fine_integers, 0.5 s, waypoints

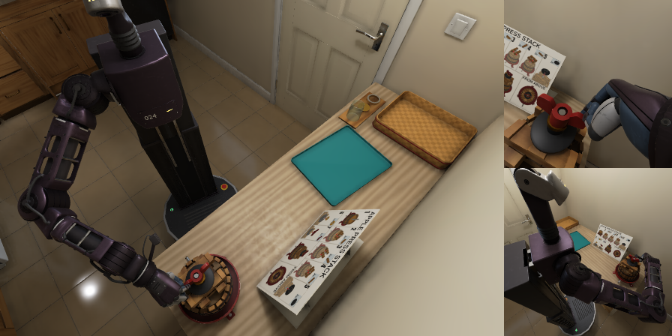R 605 -116 285, 8 36 -93, 93 30 20, 0, tips 18 37 68, 15 37 104, 5 37 63, -8 34 56, -19 33 50. Base. Camera 786 11 1066, -48 22 -85, 44 90 -2
60547,-11642,28494,-17031,-24180,-5203,0,1792,3696,6764,1491,3734,10363,501,3672,6253,-826,3362,5603,-1870,3270,5022,0,0,0

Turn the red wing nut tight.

56716,-12652,34205,-17025,-24193,-5207,0,1790,3711,6770,1531,3552,10283,499,3673,6245,-833,3331,5588,-1865,3264,5036,8,11,5
